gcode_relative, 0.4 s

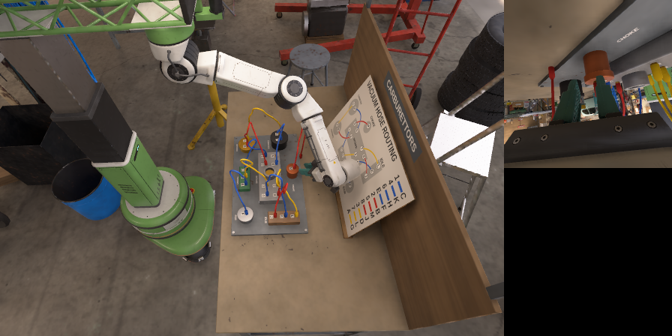R 751 -119 83, -56 50 -66, -68 -74 2, 26. Base. Camera 593 -786 1125, -5 55 -84, 100 0 -7

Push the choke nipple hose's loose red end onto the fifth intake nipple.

G91 G1 X13.6 Y38.1 Z-10.8 A-4.6 B-4.1 C1.9 S26.0
